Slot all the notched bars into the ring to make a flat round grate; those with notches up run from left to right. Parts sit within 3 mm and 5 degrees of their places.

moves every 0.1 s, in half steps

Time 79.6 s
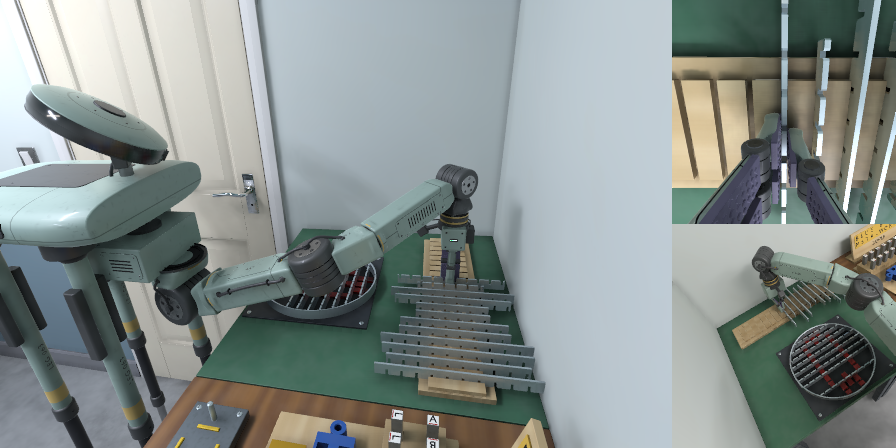C525 R565634448500600500476500403004e486600414

hold
hold
R500484500
R497466500
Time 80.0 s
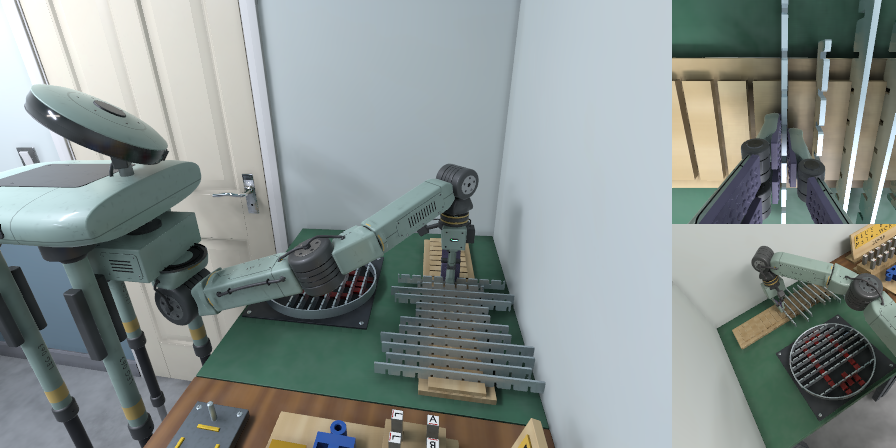C525 R565633448500600500476500403004e486600415

R487452503500506500500
R475452505500514500500
R444466510500528500500
R411484516500540500500
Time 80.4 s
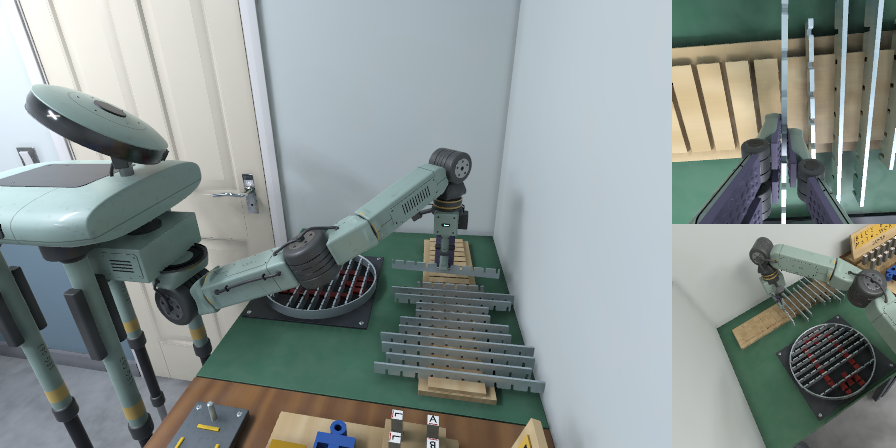C525 R559624450500600500465500406004e483595412

R389494517500546500500
R381498520502548501500
R377500522500550503500
R377500522500550503500
